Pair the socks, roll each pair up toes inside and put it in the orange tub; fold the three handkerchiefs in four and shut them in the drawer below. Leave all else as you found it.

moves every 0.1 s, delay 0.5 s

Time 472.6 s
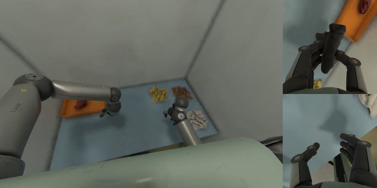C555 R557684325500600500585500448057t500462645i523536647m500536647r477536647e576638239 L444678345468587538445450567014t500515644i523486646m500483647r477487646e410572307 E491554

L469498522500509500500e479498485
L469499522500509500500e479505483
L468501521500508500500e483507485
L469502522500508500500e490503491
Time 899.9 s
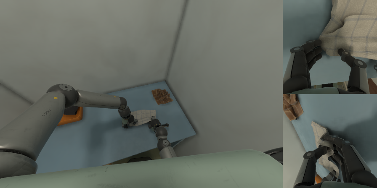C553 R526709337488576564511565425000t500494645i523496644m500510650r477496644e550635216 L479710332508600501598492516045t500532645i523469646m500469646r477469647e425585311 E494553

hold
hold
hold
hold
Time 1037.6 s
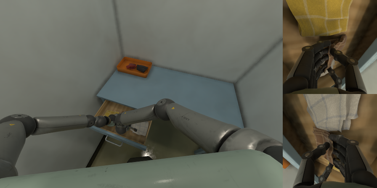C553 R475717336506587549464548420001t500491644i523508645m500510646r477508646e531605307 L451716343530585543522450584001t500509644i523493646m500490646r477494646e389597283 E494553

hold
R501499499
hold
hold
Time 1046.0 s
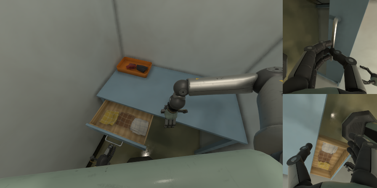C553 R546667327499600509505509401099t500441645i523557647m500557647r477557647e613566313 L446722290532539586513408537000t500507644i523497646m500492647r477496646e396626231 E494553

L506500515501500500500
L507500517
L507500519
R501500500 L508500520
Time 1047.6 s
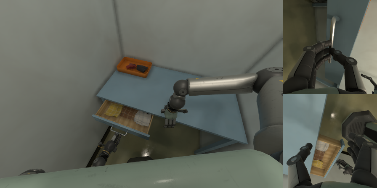C553 R546667327499600509505509401099t500441645i523557647m500557647r477557647e613566314 L454722314531539587513408536000t500507644i523495646m500493647r477496646e400628242 E494553

L511500526
L511500527
L511499526
L511499526
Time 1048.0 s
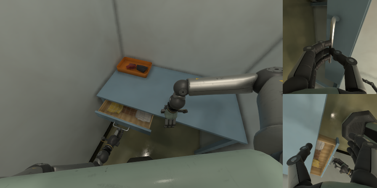C553 R546667327499600509505509401099t500441645i523557647m500557647r477557647e613566314 L458722324531539587513408536000t500507644i523495646m500493647r477496646e402629247 E494553

L511500526500500500500e513501517
L510500525
L510499523
L510499523
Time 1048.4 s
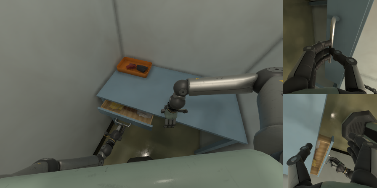C553 R546667327499600509505509401099t500441645i523557647m500557647r477557647e613566314 L461722333531539587513408536000t500507644i523495646m500493647r477496646e406630252 E494553

L510500522
L509500521
L508499518
L508499517
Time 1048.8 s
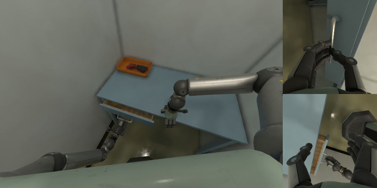C553 R546667327499600509505509401099t500441645i523557647m500557647r477557647e613566313 L464722342531539587513408536000t500507644i523495646m500493647r477496646e410630257 E494553

L508500516
L507500514
L506500512
L506499510
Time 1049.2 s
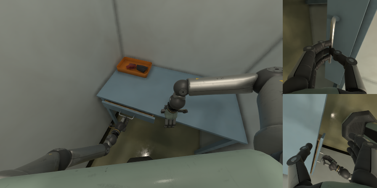C553 R546667327499600509505509401099t500441645i523557647m500557647r477557647e613566313 L467722349531538587513408536000t500507644i523495646m500493647r477496646e414630261 E494553

L505499509
L505500508
hold
hold
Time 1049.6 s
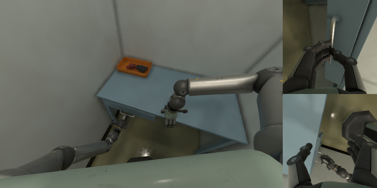C553 R546667327499600509505509401099t500441645i523557647m500557647r477557647e613566313 L469722355531538587513408536000t500507644i523495646m500493647r477496646e417631263 E494553

hold
L504500505
L504500506
L505500508
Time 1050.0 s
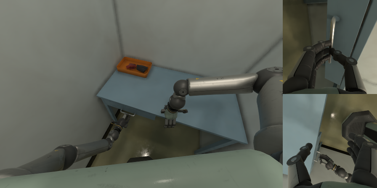C553 R546667327499600509505509401099t500441645i523557647m500557647r477557647e613566313 L469722357531539587513408536000t500507644i523495646m500493647r477496646e419631264 E494553

L505500509
L505500509
L505500508
L505500508
L505500509
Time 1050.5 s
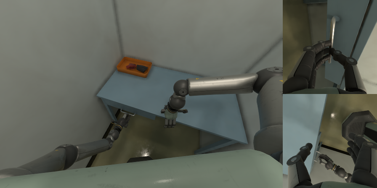C553 R546667327499600509505509401099t500441645i523557647m500557647r477557647e613566313 L470722358531538587513408536000t500507644i523495646m500493647r477496646e420631265 E494553

L505500509
L505500508
L505500507
L505500507
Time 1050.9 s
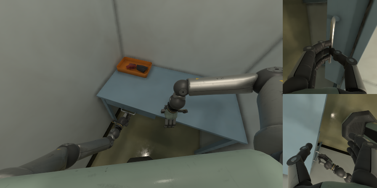C553 R546667327499600509505509401099t500441645i523557647m500557647r477557647e613566313 L471721360531538587513408536000t500507644i523495646m500493647r477496646e422631266 E494553

L505500507
L505500507
L504500506
L504500506
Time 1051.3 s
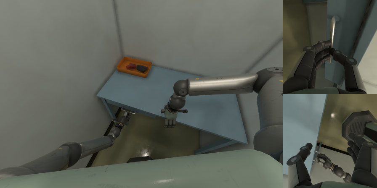C553 R546667327499600509505509401099t500441645i523557647m500557647r477557647e613566313 L471721363531538587513408536000t500507644i523495646m500493647r477496646e424631267 E494553

L504500506
L505500506
L504500506
L504500506
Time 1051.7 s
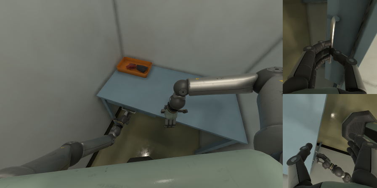C553 R546667327499600509505509401099t500441645i523557647m500557647r477557647e613566313 L472721364531538587513408536000t500507644i523495646m500493647r477496646e425631268 E494553

L504500506
L504500506
L504500506
L504500506
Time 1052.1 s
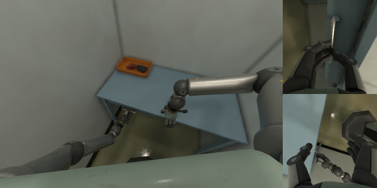C553 R546667327499600509505509401099t500441645i523557647m500557647r477557647e613566313 L472721365531538587513408536000t500507644i523495646m500493647r477496646e426631269 E494553

L505500507
L505500508
L500500500
L501500500
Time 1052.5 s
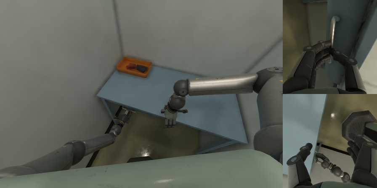C553 R546667327499600509505509401099t500441645i523557647m500557647r477557647e613566313 L473721367531538587513408536000t500507644i523495646m500493647r477496645e428631269 E494553

hold
Lt500495499
hold
hold
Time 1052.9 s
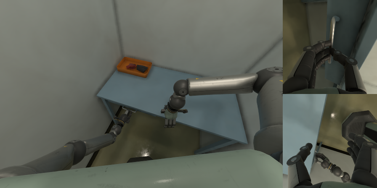C553 R546667328499600509505509401099t500441645i523557647m500557647r477557647e613566314 L473721367531538587513408536000t500507644i523495646m500494646r477496646e428631270 E494553

Rt500499500i500502500m500502500r500502500 L501500496
Rt500495500i500505500m500505500r500505500 L499499491
Rt500492500i500508500m500508500r500508500 L496499485499500500500r500501500
Rt500490500i500510500m500510500r500510500 L493498480t500497499m500504499r500500501
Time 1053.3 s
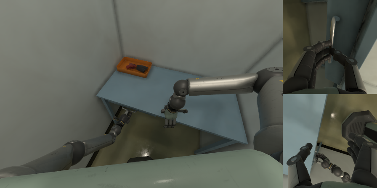C553 R546667327499600509505509401099t500441645i523557647m500557647r477557647e613566313 L473721366531538587513408536000t500507644i523496646m500493647r477497645e427631269 E494553

Rt500492500i500508500m500508500r500508500 L492498476499501500500t500513505i500484506m500489504r500484506
Rt500492500i500507500m500507500r500507500 L491498476t500545508i500452507m500461506r500457508
Ri500506500m500506500r500506500 L491496477499500501500t500565501i500437502m500438499r500436501
Rt500495500 L492495477498500501500t500554498i500450497m500447496r500452498
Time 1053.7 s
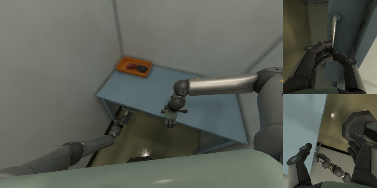C553 R546667327499600509505509401104t500438645i523560647m500560647r477560647e612566312 L472721363531539587513408536000t500506644i523497646m500492647r477497645e425631267 E494553

L492492477497500501500t500536493i500466493m500466493r500468494
L491491476497500501500t500521494r500483495
L491490477498500501500t500511496m500494498
L492490478498501500500t500506498
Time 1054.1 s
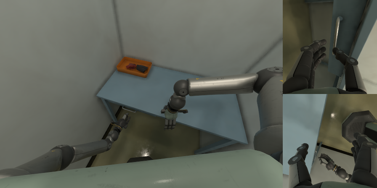C553 R546667327499600509505509401123t500429645i523570647m500570647r477570647e613566313 L469721355532540586514408538018t500517649i523482651m500481651r477483651e416630263 E494553

L492489478497501501500t500502499
L492489479496500501500
L493488479496500501500
L493488479496500502500
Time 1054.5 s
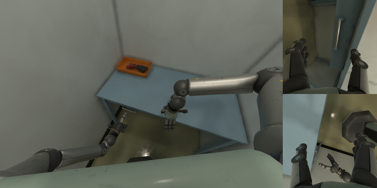C553 R546667327499600509505509401126t500424645i523574647m500574647r477574647e613566313 L465718343530545584515411542126t500572646i523428647m500428647r477430648e405627259 E494553

L493487480496500502500
L493485481496500501500
L493484481496500502500
L493484481496500502500
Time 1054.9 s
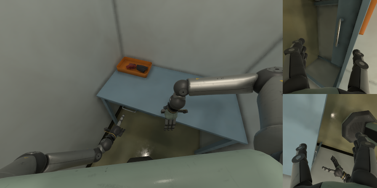C553 R546667327499600509505509401126t500424645i523574647m500574647r477574647e613566313 L462713334530550581517413547126t500575645i523426647m500426647r477426647e395622256 E494553

L494485483496501501500e484485498
L495486486497501501500
L496489490497500501500
L498492493
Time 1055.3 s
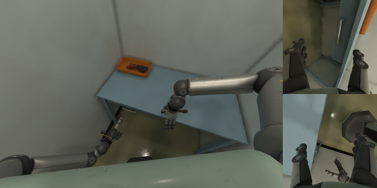C553 R546667327499600509505509401126t500424645i523574647m500574647r477574647e613566313 L459708325528556578519417553126t500576645i523426647m500426647r477426647e387616252 E494553

L499495496
hold
L500500499500500500500
hold
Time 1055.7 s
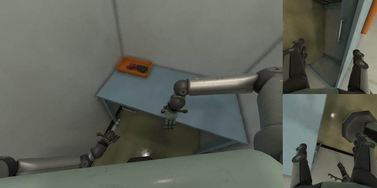C553 R546667327499600509505509401126t500424645i523574647m500574647r477574647e613566313 L456701318528561574521421557126t500576645i523426647m500426647r477426647e380610250 E494553

hold
hold
hold
hold
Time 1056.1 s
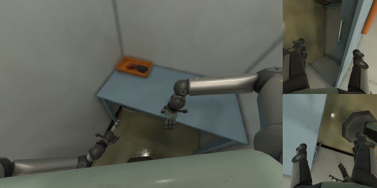C553 R546667327499600509505509401126t500424645i523574647m500574647r477574647e613566313 L456700317527562574521421558126t500576645i523426647m500426647r477426647e378608250 E494553

hold
hold
hold
hold
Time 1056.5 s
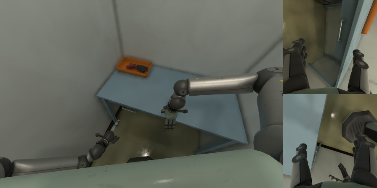C553 R546667327499600509505509401126t500424645i523574647m500574647r477574647e613566313 L456700317527562574521422558126t500576645i523426647m500426647r477426647e378608250 E494553

hold
hold
